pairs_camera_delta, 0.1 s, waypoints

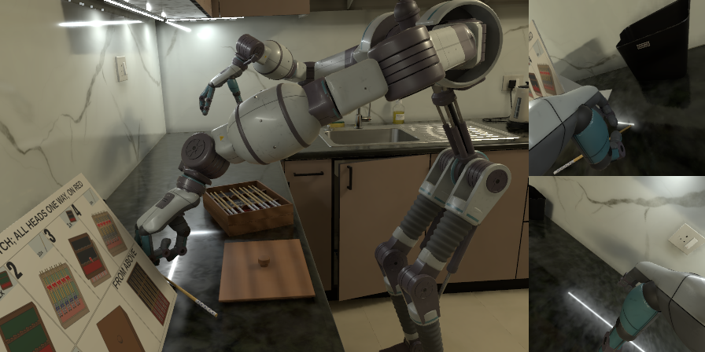R -154 -253 1686, 4 96 28, -98 9 -16, 119, tips 21 -14 152, 30 130 154, 6 130 154. L -218 190 962, 5 96 28, 77 -21 61, 3, tips 24 -41 133, 27 -75 135, 9 -55 92. Base. Camera 1284, -4 -96 -28

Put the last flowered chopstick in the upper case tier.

R: position x=-1 y=+1 z=+0 rotation rx=-0.1 ry=+0.1 rz=+0.0 index index_x=+0 index_y=+0 index_z=+0 middle middle_x=+0 middle_y=+0 middle_z=+0 | L: position x=-6 y=+25 z=+1 rotation rx=+0.1 ry=+0.3 rz=-0.1 grip=+1 thumb thumb_x=+0 thumb_y=+1 thumb_z=+0 index index_x=+0 index_y=+0 index_z=+0 middle middle_x=+0 middle_y=+0 middle_z=+0 | base forward=+0 left=+0 turn_left=+0.0
